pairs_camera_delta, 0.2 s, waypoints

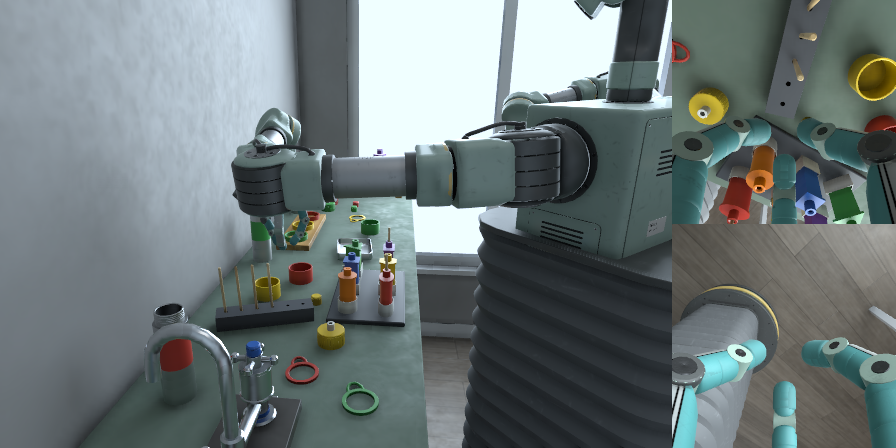R 470 -63 1254, 2 95 30, 99 -7 15, 31, tips 0 -24 147, 20 12 146, -20 12 146. L -114 36 1020, 2 95 31, -83 -16 54, 24, tips 0 20 146, 17 -10 146, -17 -10 146. Base. Camera 546, -2 -95 -31

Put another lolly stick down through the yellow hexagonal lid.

R: position x=+0 y=+0 z=+0 grip=-1 index index_x=+0 index_y=+0 index_z=-1 middle middle_x=+0 middle_y=+0 middle_z=+0 | L: position x=-36 y=+12 z=+1 rotation rx=+0.0 ry=-1.9 rz=-0.3 grip=+1 thumb thumb_x=+0 thumb_y=+0 thumb_z=+0 index index_x=+0 index_y=+0 index_z=+0 middle middle_x=+0 middle_y=+0 middle_z=+0 | base forward=+0 left=+0 turn_left=+0.0
